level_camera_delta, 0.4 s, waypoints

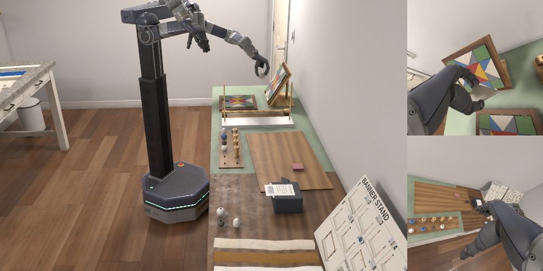R -46 470 1827, 3 100 -2, 78 -3 -62, 96, tips 15 -12 123, 21 106 124, 4 106 125, -13 107 122, -28 104 102. L 337 796 2386, 0 100 0, -94 0 -34, 38, tips 15 -20 125, 24 -73 126, 6 -72 125, -10 -43 56, -22 -42 51. Base. Camera 1009, -2 46 89, 100 4 0

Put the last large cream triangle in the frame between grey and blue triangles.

R500501499500500500500t500500500 L500500499500500500485t501489498i499506499m500505498r500501500l501501501 B474547498
